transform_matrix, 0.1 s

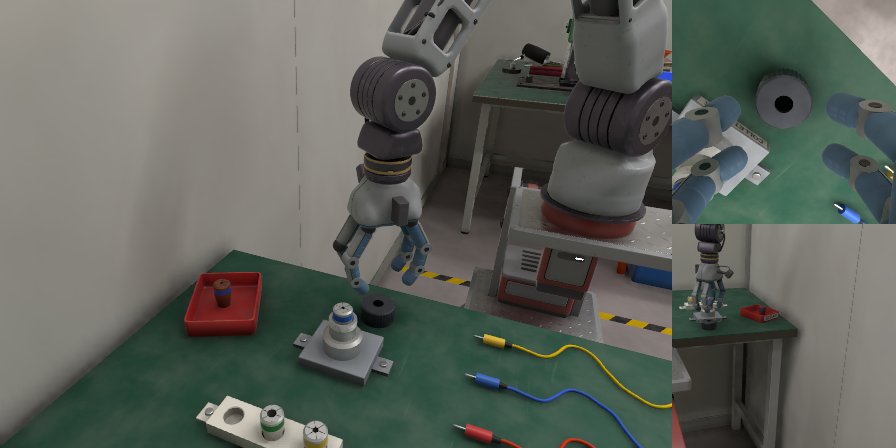R 674 -292 841, 0 1 -100, -66 75 1, 52, tips 18 -34 147, 18 34 146, -18 33 147, -18 -33 146. Base. Camera 1199 -150 1213, -82 -33 -48, -38 93 1
matrix: -0.751 -0.660 0.002 0.674 -0.660 0.751 0.009 -0.292 -0.007 0.005 -1.000 0.841; gripper: 0.052; thumb: 0.018 -0.034 0.147; index: 0.018 0.034 0.146; middle: -0.018 0.033 0.147; ring: -0.018 -0.033 0.146
base: 0.000 0.000 0.000

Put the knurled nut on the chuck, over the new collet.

matrix: -0.751 -0.661 -0.001 0.673 -0.661 0.751 0.008 -0.291 -0.005 0.007 -1.000 0.836; middle: -0.018 0.034 0.147; ring: -0.018 -0.033 0.147
